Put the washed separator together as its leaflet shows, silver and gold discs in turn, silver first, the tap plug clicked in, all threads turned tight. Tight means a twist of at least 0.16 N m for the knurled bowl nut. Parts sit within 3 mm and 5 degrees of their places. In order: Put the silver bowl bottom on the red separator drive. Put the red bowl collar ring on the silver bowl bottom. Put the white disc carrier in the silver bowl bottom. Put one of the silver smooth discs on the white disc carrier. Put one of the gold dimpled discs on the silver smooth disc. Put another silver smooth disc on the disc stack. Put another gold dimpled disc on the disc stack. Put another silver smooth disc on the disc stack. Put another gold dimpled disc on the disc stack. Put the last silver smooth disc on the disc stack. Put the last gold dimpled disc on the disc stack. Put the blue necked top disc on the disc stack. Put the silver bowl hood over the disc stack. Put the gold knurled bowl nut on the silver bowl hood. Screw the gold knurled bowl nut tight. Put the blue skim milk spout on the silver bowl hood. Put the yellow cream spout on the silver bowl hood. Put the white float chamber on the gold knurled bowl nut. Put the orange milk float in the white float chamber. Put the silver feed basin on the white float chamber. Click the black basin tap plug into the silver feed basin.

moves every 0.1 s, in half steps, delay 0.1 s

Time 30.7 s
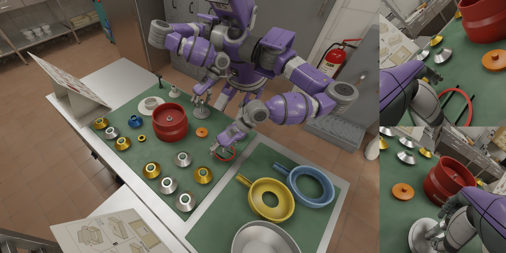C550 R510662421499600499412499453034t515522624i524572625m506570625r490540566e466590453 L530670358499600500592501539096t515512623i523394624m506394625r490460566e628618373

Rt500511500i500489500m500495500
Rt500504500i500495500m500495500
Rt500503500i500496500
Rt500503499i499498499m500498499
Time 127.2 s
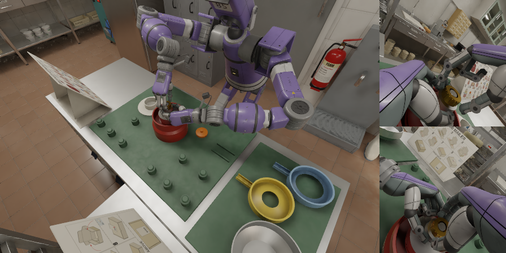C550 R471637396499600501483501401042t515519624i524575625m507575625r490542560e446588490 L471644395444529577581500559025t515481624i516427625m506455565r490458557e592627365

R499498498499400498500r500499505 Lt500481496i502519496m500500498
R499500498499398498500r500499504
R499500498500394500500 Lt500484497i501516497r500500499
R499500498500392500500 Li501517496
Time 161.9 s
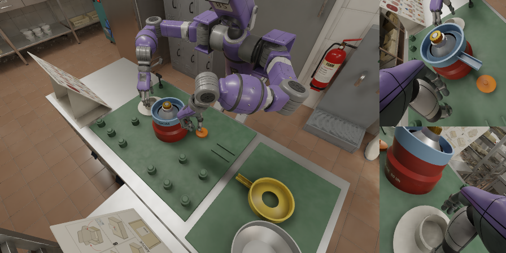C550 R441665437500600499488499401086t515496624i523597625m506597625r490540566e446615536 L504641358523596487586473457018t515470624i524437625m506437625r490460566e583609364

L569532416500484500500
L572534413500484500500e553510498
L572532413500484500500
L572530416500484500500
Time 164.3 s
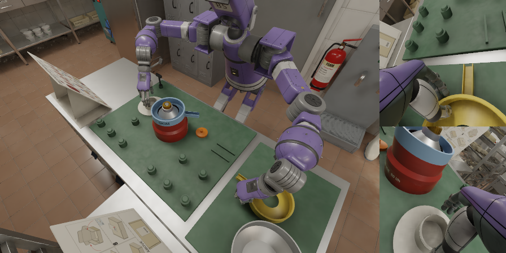C550 R441665437500600499488499401086t515496624i523597625m506597625r490540566e446615536 L548674307526596497596474488018t515470624i524437625m506437625r490460566e597620364

hold
hold
Lt500496500i500505500m500505500
hold
Li500505500m500505500
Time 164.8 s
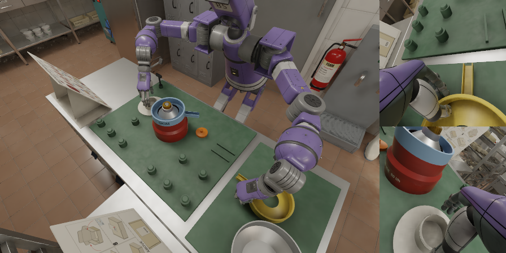C550 R441665437500600499488499401086t515496624i523597625m506597625r490540566e446615536 L548674307526596497596474488011t516467624i524441625m506440626r490460566e597620364

Lt499496500i500505500m500505500
Li500505500m500505500
Lt500496500i500505500m500505500
Li500505500m500501500
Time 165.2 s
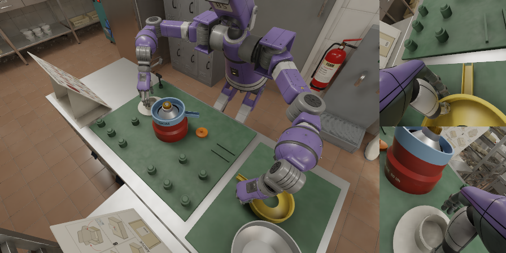C550 R441665437500600499488499401086t515496624i523597625m506597625r490540566e446615536 L548674307526596497596474488004t515464624i524446626m506445626r490460566e597620364

Lt501493498i499503499m500503498r500500499
Lt502485495i498506497m500506496r500500497
Lt502480492i497508496m499509495
L498488504i498508496r500500497
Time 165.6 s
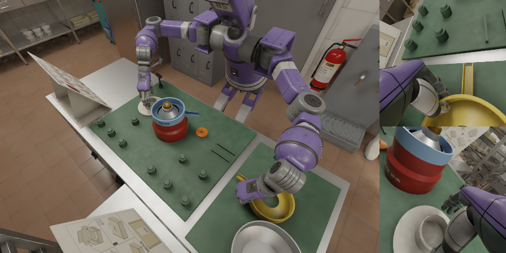C550 R441665437500600499488499401086t515496624i523597625m506597625r490540566e446615536 L548674307526596497596474488001t515462624i523447625m506446625r490460564e597621364

L493466508500502500500t502481492i498510496m499509496r500500497
L478452524500504500500
L456454548500508500500r500500497
L440458567500510500500e509482498
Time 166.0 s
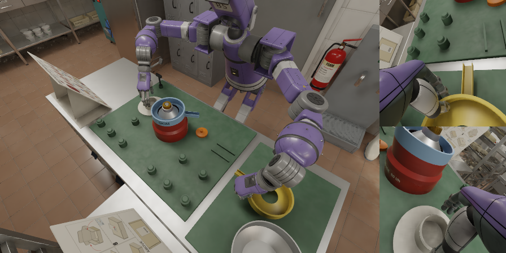C550 R441665437500600499488499401086t515496624i523597625m506597625r490540566e446615536 L543666312526596496595474486000t515462624i524447625m506447625r490460560e599618364

L432460573499510498500r500499497
L430460577500510497500
L432460576502510499500
L431460574502510499500r500499498
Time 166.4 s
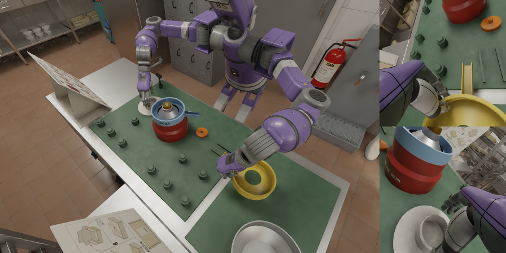C550 R441665437500600499488499401086t515496624i523597625m506597625r490540566e446615536 L529658328526596493594473479000t515462624i524447625m506447625r490459558e598615364

L430460577500512500500e469482498
L430460577500512500500e462478499
L432458576502510499500
L432460573502510499500
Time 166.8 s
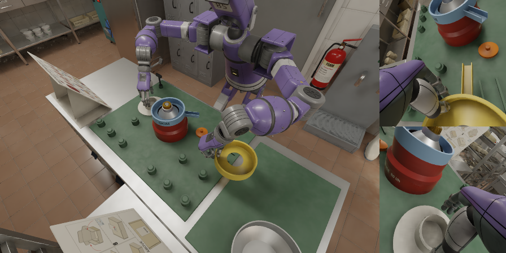C550 R441665437500600499488499401086t515496624i523597625m506597625r490540566e446615536 L514649344526596491592472471000t515462624i524447625m506447625r490458556e590611364

L432462573499512498500
L432460576499512498500
L429458578500512500500e438472511
Re500498500 L430462577502510499500
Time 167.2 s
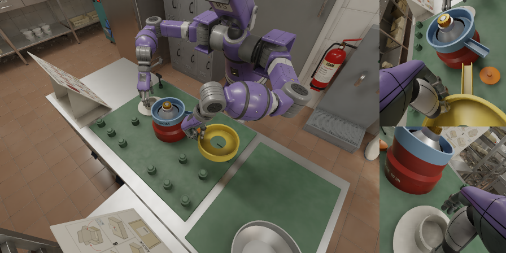C550 R441665437500600499488499401086t515496624i523597625m506597625r490540566e446615536 L500641359526596489589472464000t515462624i524447625m506447625r490458556e577607365

L430462577502510499500
L430464577499510498500
L430468577499512498500
L430464577500512500500
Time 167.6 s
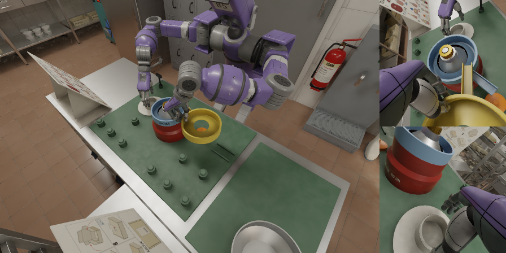C550 R441665437500600499488499401086t515496624i523597625m506597625r490540566e446614536 L485634375526596487585470457000t515462624i524447625m506447625r490458556e562602370

L430464577500512500500
L430468577499510498500
L429476578499510498500e423474558
L428486581500512500500e427478562
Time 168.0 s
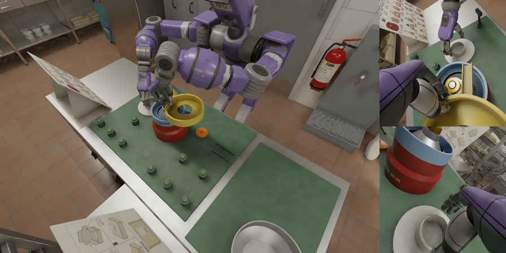C550 R441665437500600499488499401086t515496624i523597625m506597625r490540566e446614536 L470628391526595484581470451000t515462624i524447625m506447625r490458556e545597380

L428496581498512501500e428488567
L437506572497510500500e435492566
L452512553500508500500e458486551
R500500500 L471512532
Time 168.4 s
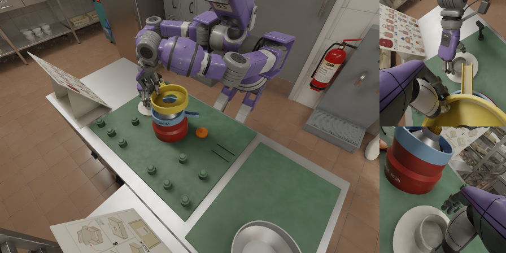C550 R441665437500600499488499401086t515496624i523597625m506597625r490540566e446615536 L457628405525595482577469445000t515462624i524447625m506447625r490458556e532594393

L488506511
L497502502498500501500t501480492m500507497r500499500
L500500500
hold
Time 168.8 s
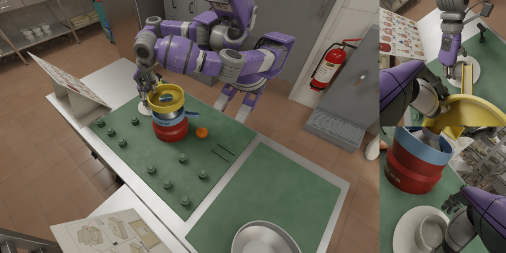C550 R441665437500600499488499401086t515496624i523597625m506597625r490540566e446614536 L455629407524595482577470444000t515462624i524447625m506447625r490457556e531594394

hold
R500516500 L502510499501500502500
R502530499 L502524499501502504500
R502530499 L500538500
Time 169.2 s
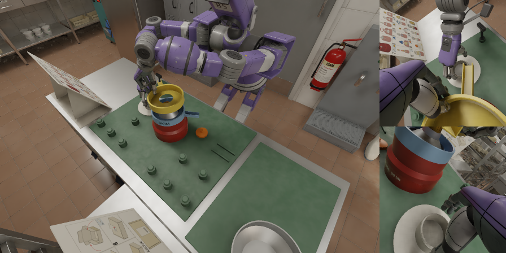C550 R441668437500600499488499401086t515496624i523597625m506597625r490540566e446615536 L456631407523596482577471444000t515462624i524447625m506447625r490457556e532595392

R500524500 L500546500
R498518501 L501540502
R500516500 L500528500
R502510499 L500514500
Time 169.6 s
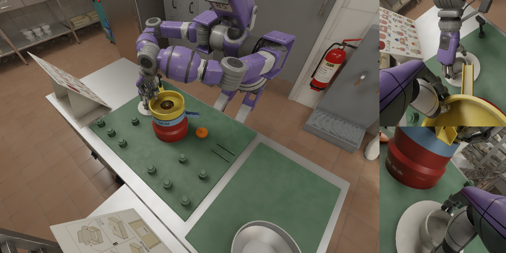C550 R441672437500600499488499401086t515496624i523597625m506597625r490540566e446616536 L456639407522596482577471444000t515462624i524447625m506447625r490457556e533600390

hold
hold
hold
Rt500506500i500493500m500494500 L500500500t501490497i499505498m500504498
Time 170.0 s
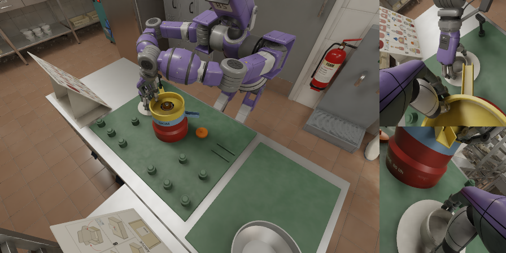C550 R441673437500600499488499401086t515496624i523597625m506597625r490540566e446617535 L456640407522596482577471444000t515462624i524447625m506447625r490457556e533600390

Rt500512500i500487500m500488500 L500502500t500499500i500501500m500501500
Rt500512500m500489500 Lt500501500i500499500m500499500
Rt500505500i500497500m500498500 L500502500500500500500t500501500i500498500m500498500
Rt500511501i500497501m500497500r500500498 Lt500501500i500497500m500497500
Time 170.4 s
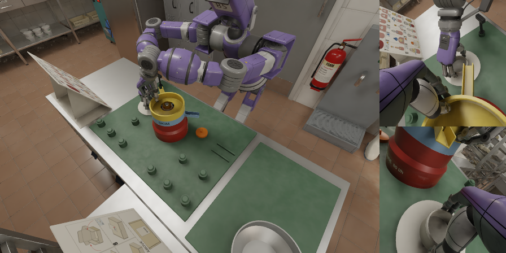C550 R441673437500600499488499401069t515504624i523588625m506588625r490540566e446617535 L456640407522596482577472444004t515465624i524446625m507446625r490457556e533601390

Rt501519500i500493501m500493500r500500497 Lt500502499i500497500m500497500
Rt501520499i499491500m500492499 Lt500508500i500490500m500490500r500502504
R498498501t501520499i499488500m500489499r500500497 L500494500t500509500i500489500m500489500r500501505
R498484501r500500497 L500472500t500506500i500491500r500501505
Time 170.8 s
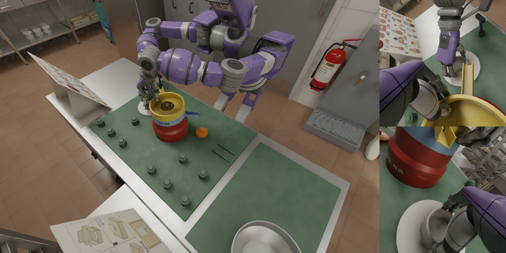C550 R441672437500600499488499401067t515506625i524588626m506589625r490540562e446617536 L456640407522596482577472444019t515471624i524437625m507436625r490458559e533601390

R498464501 L502450499500498500500r500501505
R498446501r500501497 L512444496501488502500r500501505e516466495
R495438504 L524452489504476502500i500499500r500501504e533466478
R495434504 L540470483508462504500e555480454
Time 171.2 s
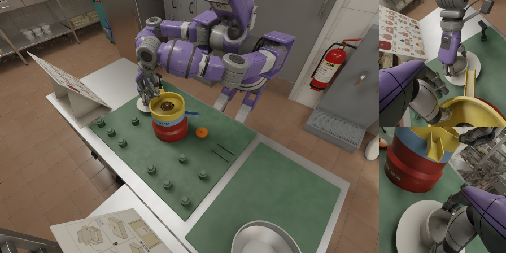C550 R440663438500600499488499401067t515506625i524588626m506588625r490541559e446614536 L458630406522596485582473450025t515473624i524433625m507433625r490459565e536594389

R495436504r500501498 L550488477509452506500
R495436504 L556496475509446506500
R495436504e500480500 L558496477509444506500
R495434504r500501499e499478498 L558498477509442508500
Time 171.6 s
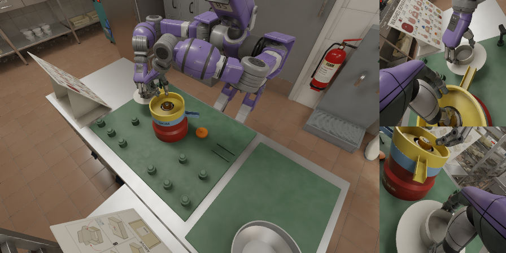C550 R439650438500600499488499401067t515506625i524588626m506588625r490542557e446611537 L469628402521598499596479482026t515473624i524433625m507433625r490460566e551593377

R495434504 L558500477507444510500
R495438504500500500500 L558504477506446508500
R497436502 L557500480504444509500
R506440491 L560500477506442511500
